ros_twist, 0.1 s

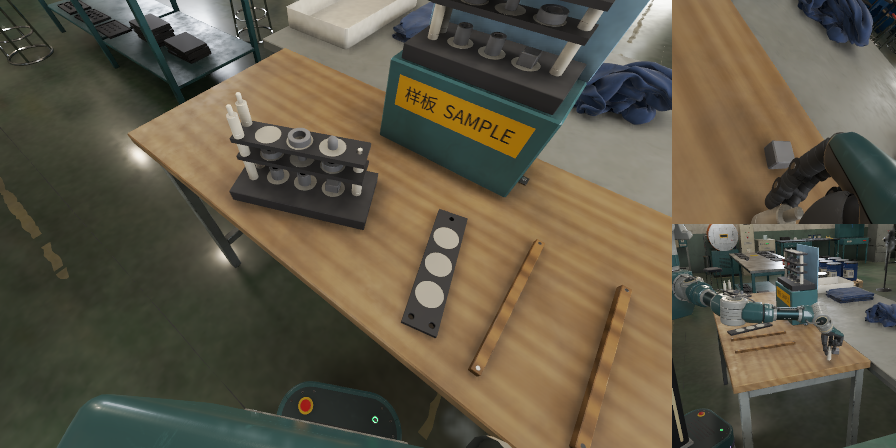R 359 -698 43, -2 1 -100, 100 0 -2, 13, tips 15 31 124, 23 57 126, 7 60 126, -10 40 63, -21 39 57. Base. Camera 121 5 505, 54 10 -83, 17 -99 -1

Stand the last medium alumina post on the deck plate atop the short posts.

twist: {linear: {x: 0.013, y: 0.094, z: 0.114}, angular: {x: 0.00, y: 0.00, z: 0.00}}
gripper: {position: 0.000}
thumb: {thumb_x: 0.000, thumb_y: 0.000, thumb_z: 0.000}
index: {index_x: 0.000, index_y: 0.000, index_z: 0.000}
middle: {middle_x: 0.000, middle_y: 0.000, middle_z: 0.000}
ring: {ring_x: 0.000, ring_y: 0.000, ring_z: 0.000}
little: {little_x: 0.000, little_y: 0.000, little_z: 0.000}
cmd_vel: {linear: {x: 0.000, y: 0.000}, angular: {z: 0.00}}
